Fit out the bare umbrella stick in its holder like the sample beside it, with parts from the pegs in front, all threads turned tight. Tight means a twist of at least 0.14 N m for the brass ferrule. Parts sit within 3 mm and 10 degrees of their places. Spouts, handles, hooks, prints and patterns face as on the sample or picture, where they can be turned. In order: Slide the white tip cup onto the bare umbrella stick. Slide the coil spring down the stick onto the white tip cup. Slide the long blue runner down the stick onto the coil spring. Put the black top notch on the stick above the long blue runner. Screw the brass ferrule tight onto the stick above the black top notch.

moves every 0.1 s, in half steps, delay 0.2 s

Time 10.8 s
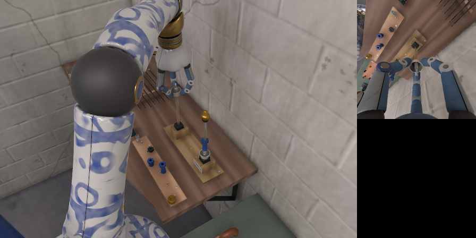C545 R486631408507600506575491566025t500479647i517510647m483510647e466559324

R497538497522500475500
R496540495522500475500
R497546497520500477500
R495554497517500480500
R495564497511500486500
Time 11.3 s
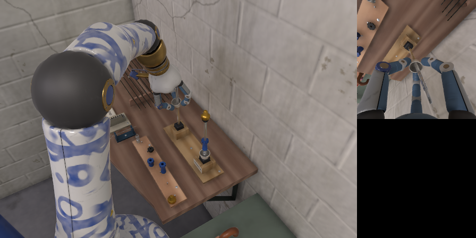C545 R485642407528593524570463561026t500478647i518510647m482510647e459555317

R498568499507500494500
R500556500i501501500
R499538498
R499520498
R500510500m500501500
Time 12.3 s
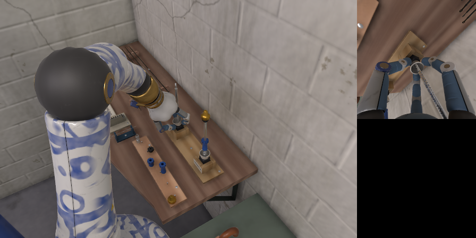C545 R485660407535588531566453558026t500479647i519511647m482511647e459557322

hold
hold
Rt500495500i505503500m495502500
Rt500492500m494503500
Rt500492500
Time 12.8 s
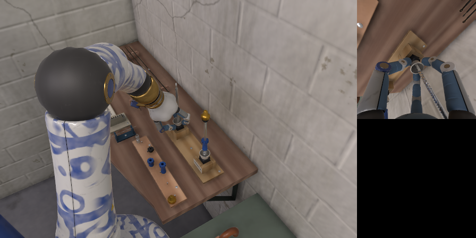C545 R485660407535588531566453558027t500479647i519511647m482511647e459557322

Rt500497500
hold
Rt500501500
Rt500501500
hold
R498498499i499500500m501500500
R495490497t500501500
R491480492
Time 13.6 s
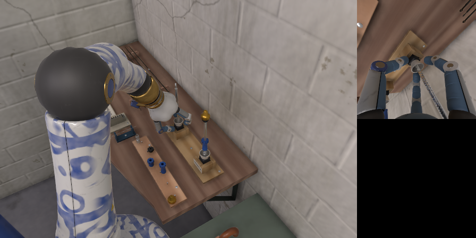C545 R485660407535588531566453558039t500472646i524513647m476514647e459557322

R483464486497502505500
R472452483493504511500
R455460482486508517500
R439478485482512524500
R432498489479514529500
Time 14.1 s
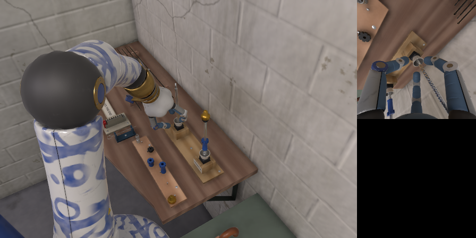C545 R480652404532591527570458558037t500473646i523513647m477514647e457555316

R433514493479514529500
R434526495479514529500
R434532497481514527500
R444530496485512521500
R455524495490508516500
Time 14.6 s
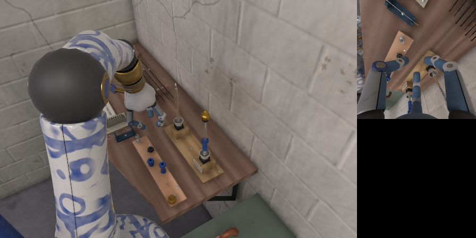C545 R461654401510599507584488553037t500473646i523513647m477514647e459558324

R472516496495504510500
R489510499
R498504501
R500502500
hold
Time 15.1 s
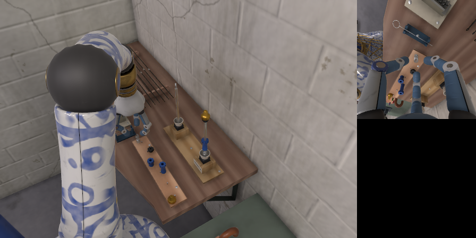C545 R453659400500600500587500549037t500473646i523513647m477514647e460559328

hold
R499520498t500502500i497498500m502498500
R499538498t500505500i495497500m504497500
R501534498m504497500
R499520498t500505500i496497500m505497500
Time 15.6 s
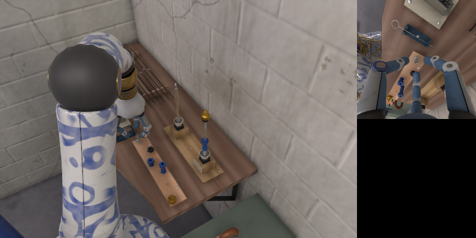C545 R452664400500600500587500549033t500475646i521512647m479512647e461560330

Rt500502500i496498499m503498499
R500504500t500505498i492495496m507496497
Rt500501500i498499499m501499499
Ri502501501m499500501
Ri504502502
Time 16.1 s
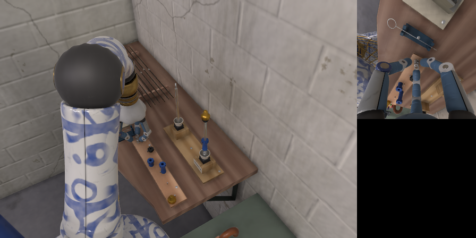C545 R452667399500600500587500549018t500481645i513508645m486508645e461561331

Rm499501501
Rt500502500i498499500m502499500
Rt500505500i496497500m504498500
Rm504498500
Rt500505500i496497500m504498500
Rt500505500i495498500m504498500
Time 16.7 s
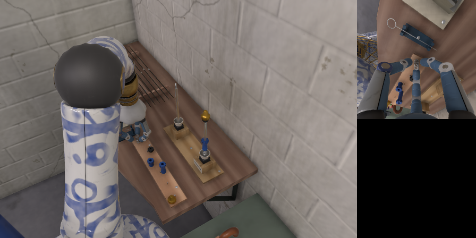C545 R452667399500600500587500549019t500482646i515509647m485509647e461561331

Rt500505500i495498500m504498500
Rt500505500i495498500m504497500
Rt500501499i497498498m503498498
Rt500503498i495497497m505497497
hold
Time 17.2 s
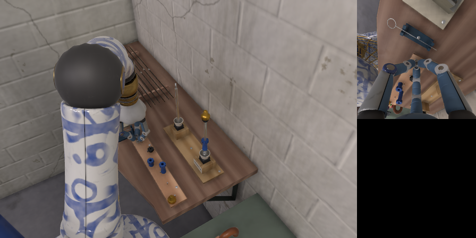C545 R452666399500600500587500549008t500489647i510506648m489506648e461561331

Ri496498497
Rm504498498
hold
R500496500
R500488500
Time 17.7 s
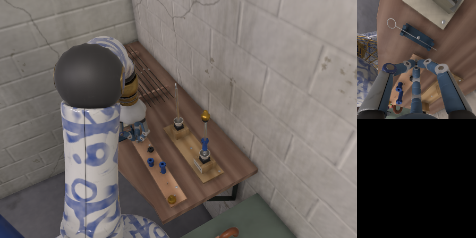C545 R452667399500600500587500549007t500488647i510505646m489506647e461561331

R500474500
R504452501498498501500
R509430503498496501500
R521414506500494500500i497498499
R532408509500492500500
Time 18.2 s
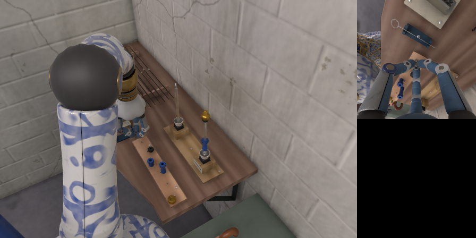C545 R453661399500600500587500550007t500488647i509505646m489506647e461560328

R543408510500490500500
R550410512500488500500
R557414514500488500500
R561416515498488501500
R563420517498490499500
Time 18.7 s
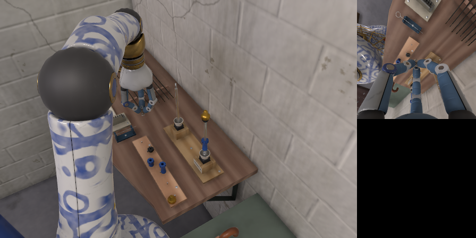C545 R463634402500600501582500558008t500488647i510505646m489506647e461557322

R566426518499490498500
R563438517500492500500
R557452514500494500500
R545474512499496498500e527514519
R534494509
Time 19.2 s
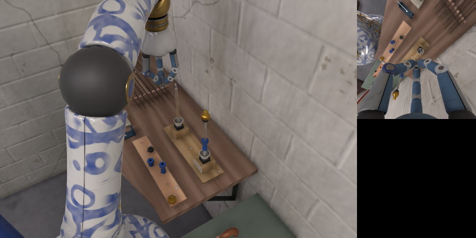C545 R480614407499600500576500565008t500488647i510505647m489506647e467560328

R518502505500498500500
R505504503
hold
Rm504496497
hold
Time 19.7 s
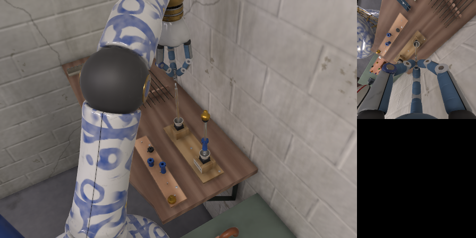C545 R486612408500600500575500566008t500488647i510505647m489506647e470562330

hold
hold
R501510498
R501518498
R501524498
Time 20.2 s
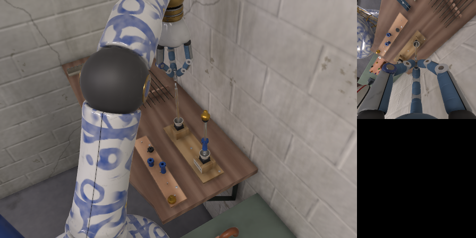C545 R486613408500600500575500566007t500488647i510505646m489506646e470562329

R499528498
R499524498
R500518500
R500512500
R500508500i497498499m503498498
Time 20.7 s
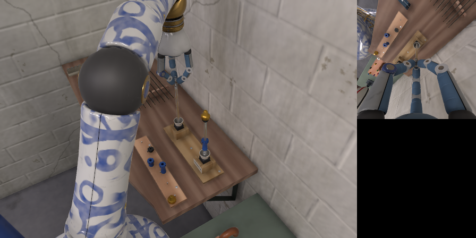C545 R486619408500600500575500566007t500488647i510505646m489506646e470561328

hold
hold
hold
R500512500
R499528498
